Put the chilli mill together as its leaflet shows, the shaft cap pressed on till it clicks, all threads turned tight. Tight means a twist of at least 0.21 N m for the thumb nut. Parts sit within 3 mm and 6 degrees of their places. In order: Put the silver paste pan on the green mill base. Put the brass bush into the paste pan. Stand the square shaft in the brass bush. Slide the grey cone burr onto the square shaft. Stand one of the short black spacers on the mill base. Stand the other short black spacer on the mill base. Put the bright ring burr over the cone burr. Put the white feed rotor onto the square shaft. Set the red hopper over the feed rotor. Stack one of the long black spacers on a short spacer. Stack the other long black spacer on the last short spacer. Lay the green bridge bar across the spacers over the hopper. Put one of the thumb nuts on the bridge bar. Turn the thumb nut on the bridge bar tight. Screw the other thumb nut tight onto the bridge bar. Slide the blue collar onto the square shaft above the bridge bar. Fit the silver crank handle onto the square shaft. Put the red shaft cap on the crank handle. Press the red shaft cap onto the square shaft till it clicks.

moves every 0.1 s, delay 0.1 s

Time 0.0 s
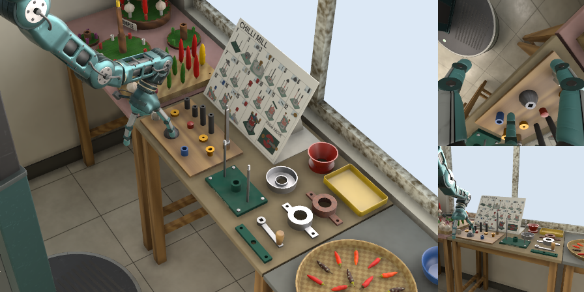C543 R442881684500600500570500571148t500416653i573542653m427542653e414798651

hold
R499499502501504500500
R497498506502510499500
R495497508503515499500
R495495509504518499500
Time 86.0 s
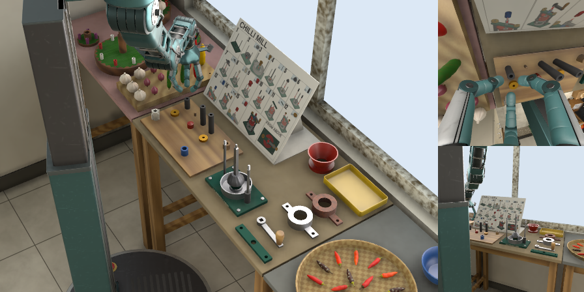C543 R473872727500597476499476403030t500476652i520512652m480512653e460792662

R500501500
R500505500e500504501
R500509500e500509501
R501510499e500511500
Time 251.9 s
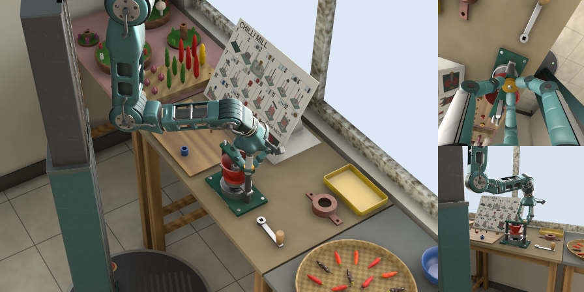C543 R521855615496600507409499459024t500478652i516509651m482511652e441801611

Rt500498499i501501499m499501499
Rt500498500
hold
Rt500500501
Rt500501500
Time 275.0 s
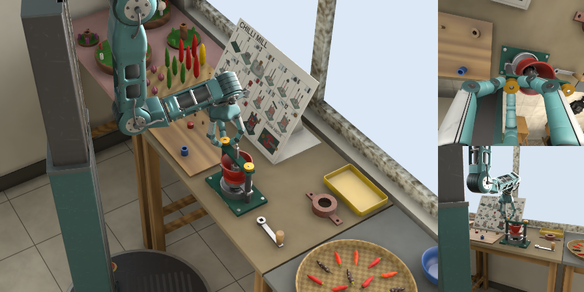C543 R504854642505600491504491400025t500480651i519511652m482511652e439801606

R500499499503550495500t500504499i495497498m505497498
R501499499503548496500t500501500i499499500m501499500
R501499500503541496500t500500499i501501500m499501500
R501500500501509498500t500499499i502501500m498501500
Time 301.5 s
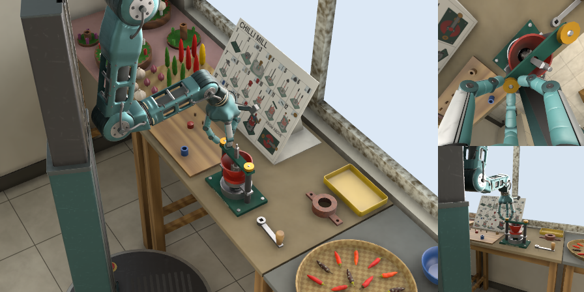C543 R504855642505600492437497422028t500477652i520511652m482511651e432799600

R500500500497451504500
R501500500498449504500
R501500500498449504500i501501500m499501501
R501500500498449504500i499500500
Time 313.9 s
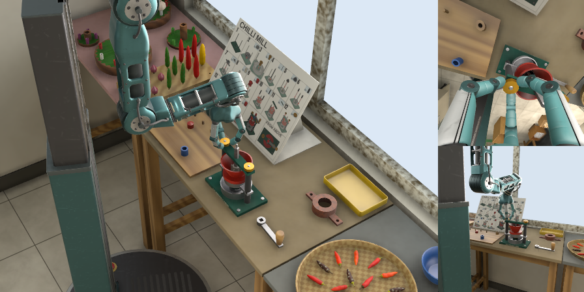C543 R504855642505600492533491406024t500480651i518510651m482510652e446801609

R499499500503551496500t500505498i493496497
R500500501503552495500
R500500500502550495500t500503499i496498498m503498498
R500500499502547496500t500501500i499500500m499501500
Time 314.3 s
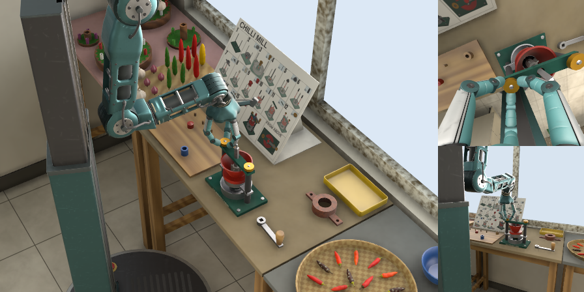C543 R504855642505600492461494408024t500479651i518511652m483510651e435800604

R500500500502531497500t500499500i500500499m499501500
R500500501500497499500t500499500i501500500m498501501
R500500500498468502500m499500500
R500500500498454504500
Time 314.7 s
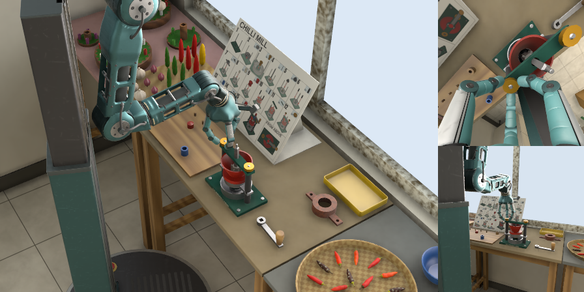C543 R504855642505600492442496419028t500477652i519511652m481511652e432799600

R501500501498450504500
R501500500498449504500
R501500500498449504500t500502501i501501501m502499501
R500500500497449504500t500504501m503498501
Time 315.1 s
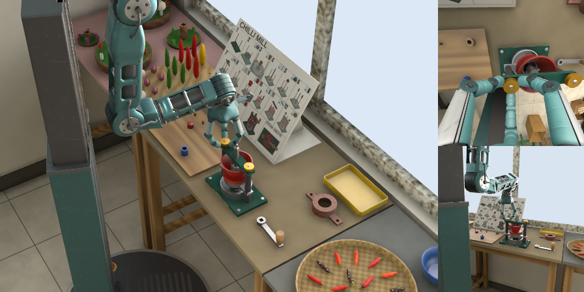C543 R504855642505600492520491402028t500478652i520512652m481511652e442801608

R500500500497454504500t500499500i499500500m499500500
R500500500498472503500t500502498i495497498m503498498
R501500500500490501500t500505497i491495496m507496496
Rt500506497i491495496m509495496
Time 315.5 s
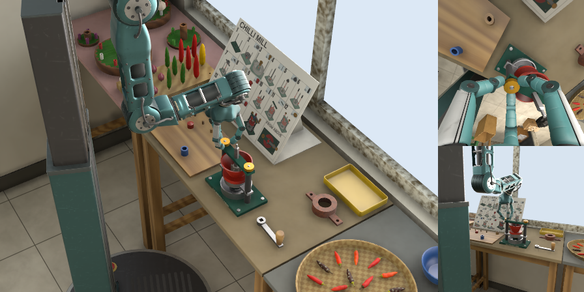C543 R504855642505600492559491420026t500479652i519511652m481511652e449802610

R500499500500500500500t500503499i494497497m506496497
hold
Rt500503499
Rt500506497i490494495m509495495
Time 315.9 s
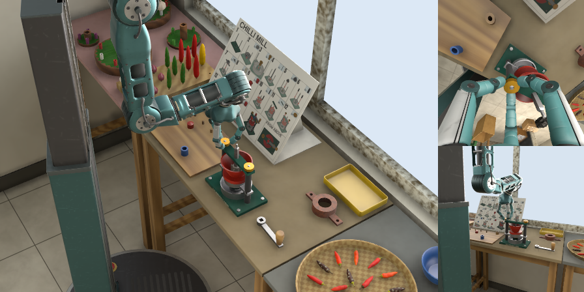C543 R504855642505600493560491420025t500480651i518511652m482510652e449802610

Rt500513494i482490490m518490490
Rt500518491i475486485m525486484
Rt500518491i475486484m525486484
Rt500518490i474485483m525486483
R501499500t500518490m525486483
Rt500519490i473485482m526485482
R501499500500504500500t500520489i471483480m528484480
R501499500501520498500t500522488i469483478m530483479
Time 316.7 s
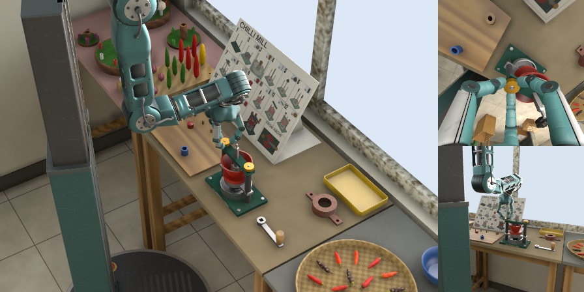C543 R504855642505600493560491420022t500482650i518510651m483510651e449802610

R501499500501536497500
R501499500502544496500
R501499499502545496500m529484479
R501499499503545496500
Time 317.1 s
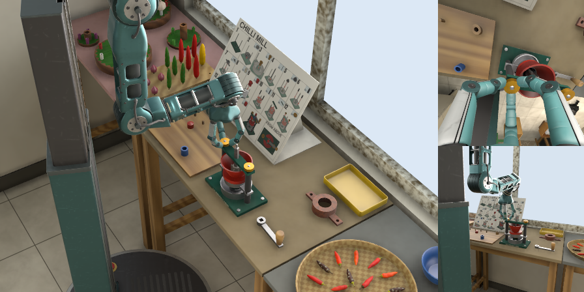C543 R504855642505600492521491403022t500482650i518510651m484509651e443801608

R501499499502546496500
R500499498502546496500
R498499499503542496500
R497499500502526497500t500521488i472484480m532483478
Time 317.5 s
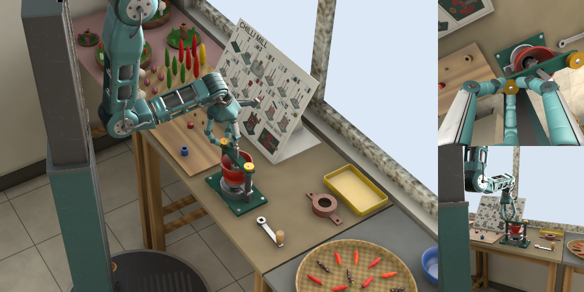C543 R505855642504600492458494409022t500482650i516509651m482511651e434800603

hold
R499500502500503499500
R500500502t500524486i473485480
hold
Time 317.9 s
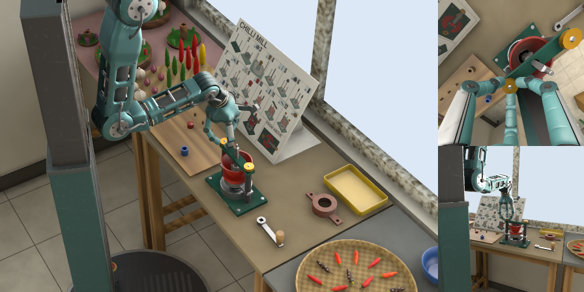C543 R504855641506600493439498421022t500480651i516509651m483510651e432799601

R500500501500500500500
hold
hold
hold
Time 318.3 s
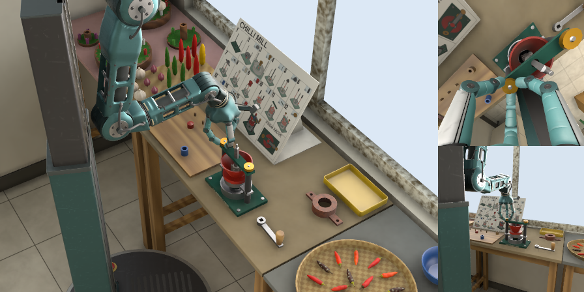C543 R504855641506600493439498421022t500480651i516509651m483510651e432799601

Rt500520489i478487485m524486484
Rt500508496i491495495m510494495
R500500502499501501500t500499500i501500500m500500501
Rt500499500m499501500
R500500502500501500500t500498500i501501500m499501500
Rt500498500m499501499
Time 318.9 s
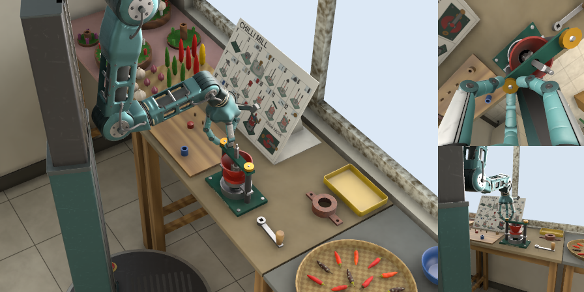C543 R504855642505600492438497421026t500478651i518510651m482511652e432799601

Rt500499500i500500499
hold
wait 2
R500500500498482502500i498499499
R500500500498464503500
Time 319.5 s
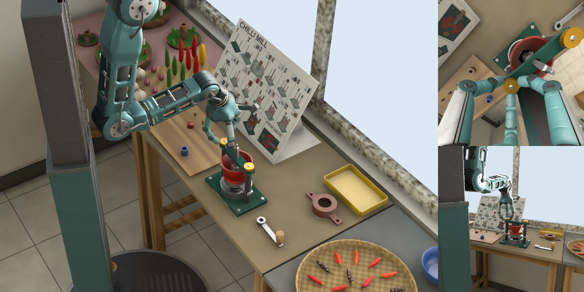C543 R504855642506600493438498422029t500477651i519511651m480511651e432799601

R500500500498456504500
R500500500498455504500
R501500500498454504500
R501500500498455504500
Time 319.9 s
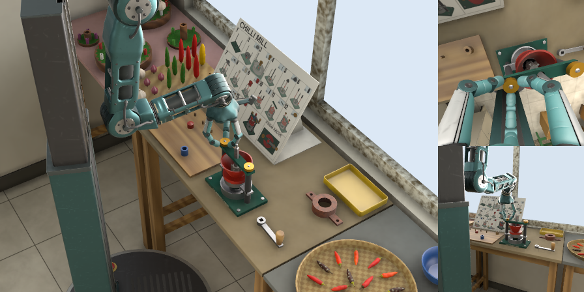C543 R504855642505600492491492401029t500477651i519511651m480511651e437800606

R500500500497455504500i498499500
R500500501498458503500
R500499501499473502500
Ri498499499
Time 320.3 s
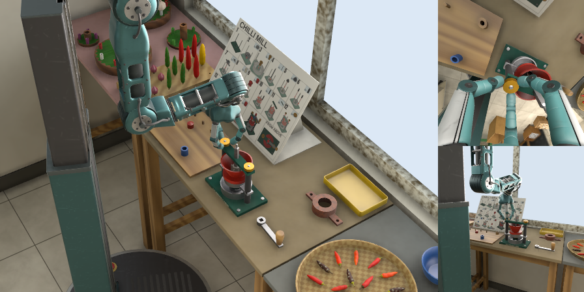C543 R504855642506600492553491415029t500477651i519511651m480511651e448801610

R499500499499499501500
Ri498499499
Rt500500501i502501501m500500501
R500500500t500506501i503501501m505497501
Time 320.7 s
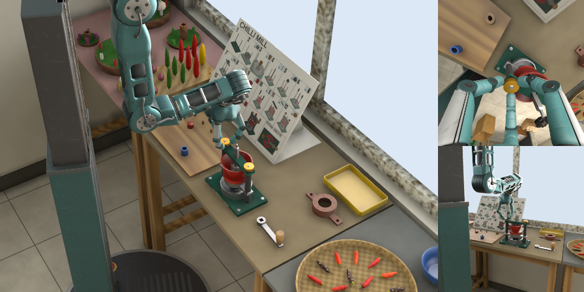C543 R504855642505600492560491420029t500477651i519511651m480511651e450802610

Rt500503501i501501501m501499501
Rt500506498i490494497m509495496
Rt500514492i479488489m519489488
Rt500518490i475485485m524486484
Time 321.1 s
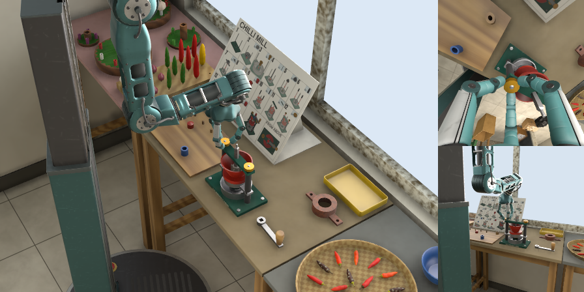C543 R504855642505600492560491420025t500480652i518511652m483510652e450802610

hold
Rt500518490i475486484m524486484
Rt500520488i472484481m526485481
Rt500523486i469482477m529483478
Rt500524486i468481476m530482477
R501499500500503500500t500523486
R501499500501518498500
